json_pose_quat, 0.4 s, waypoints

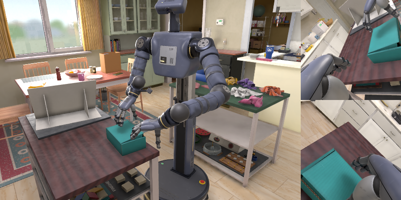R 479 -11 956, 0 0 -100, 100 -9 0, 96, tips 15 -9 124, 21 102 125, 4 102 125, -12 103 121, -28 102 104. L 610 231 982, 6 -25 -97, -23 94 -26, 96, tips 15 11 123, 21 -104 125, 4 -104 126, -12 -105 122, -27 -100 105. Base. Camera 1231 771 1468, -72 -60 -34, -63 78 -2
{"right": {"position": [0.479, -0.011, 0.956], "rotation": [0.002, -0.738, -0.675, 0.000], "gripper": 0.096, "thumb": [0.015, -0.009, 0.124], "index": [0.021, 0.102, 0.125], "middle": [0.004, 0.102, 0.125], "ring": [-0.012, 0.103, 0.121], "little": [-0.028, 0.102, 0.104]}, "left": {"position": [0.610, 0.231, 0.982], "rotation": [0.014, -0.116, 0.985, -0.128], "gripper": 0.096, "thumb": [0.015, 0.011, 0.123], "index": [0.021, -0.104, 0.125], "middle": [0.004, -0.104, 0.126], "ring": [-0.012, -0.105, 0.122], "little": [-0.027, -0.100, 0.105]}, "base": [0.000, 0.000, 0.000]}

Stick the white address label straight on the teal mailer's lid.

{"right": {"gripper": 0.095, "thumb": [0.015, -0.009, 0.125], "index": [0.021, 0.102, 0.126]}, "left": {"position": [0.610, 0.232, 0.982], "thumb": [0.016, 0.010, 0.124], "middle": [0.004, -0.105, 0.126], "ring": [-0.012, -0.104, 0.122], "little": [-0.028, -0.103, 0.103]}, "base": [0.000, 0.000, 0.035]}
